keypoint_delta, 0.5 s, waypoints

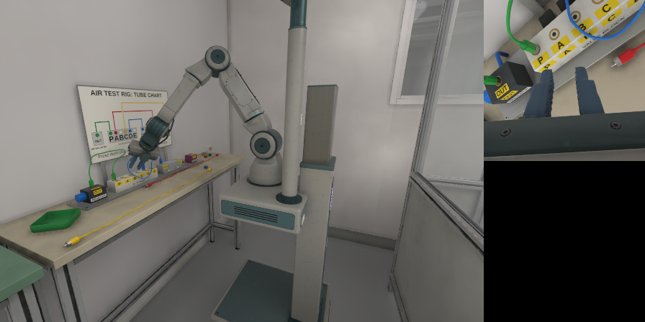R -458 253 898, -61 75 26, 71 37 60, 23. Base. Camera 376, 0 25 97, 100 1 0

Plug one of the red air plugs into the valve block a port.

R510482549533533476547536446 B500500500
